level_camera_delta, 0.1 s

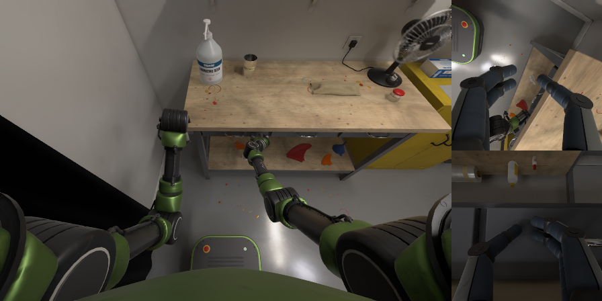R 200 856 642, 0 58 82, -100 8 -6, 13, tips 0 -16 145, 12 14 147, -12 14 146. L -184 620 463, -3 99 14, -26 -14 96, 30, tips 0 24 145, 12 -23 147, -12 -23 146. Base. Head 0 58. Camera 1639, 0 85 53, 100 0 0

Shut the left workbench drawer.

R501498475500501500537t500480500i500521500m500525500 L500500497500500500536t500521500i500479500m500479500 B500500500
